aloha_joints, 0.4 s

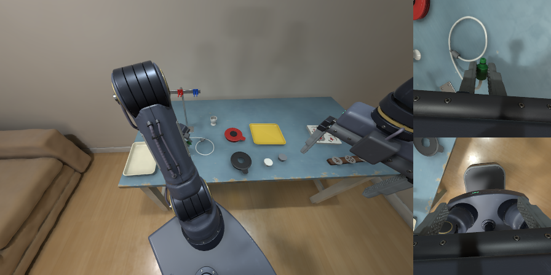R joints -59 20 -7 68 -10 108 51, 308 13 492, 0 0 -100, 0 -100 0, 110. L joints 76 6 -1 120 36 39 -1, 222 504 136, 43 -7 -90, -87 -29 -40, 17. Torso joints 536. Camera 17 63 746, 39 51 -77, 80 -60 0
[1.323, 0.100, -0.023, 2.091, 0.628, 0.684, -0.016, 0.15, -1.032, 0.348, -0.120, 1.187, -0.179, 1.886, 0.882, 1.00, 0.536]

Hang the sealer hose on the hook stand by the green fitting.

[1.393, 0.024, -0.078, 2.076, 0.843, 0.891, 0.036, 0.00, -1.032, 0.347, -0.120, 1.188, -0.179, 1.886, 0.882, 1.00, 0.536]
